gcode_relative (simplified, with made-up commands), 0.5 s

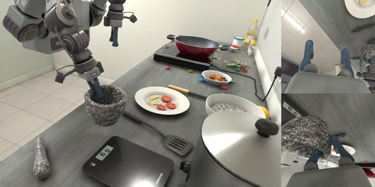R 404 -272 136, 33 15 -93, -85 49 -22, 14. L 311 -10 241, -1 -5 -100, 62 -78 4, 72. Base. Camera 739 -769 468, -31 82 -48, 91 39 10

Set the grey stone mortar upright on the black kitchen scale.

T1 G91 G1 X66.1 Y-36.4 Z0.4 A-1.2 B-1.6 C-3.5 S0.0
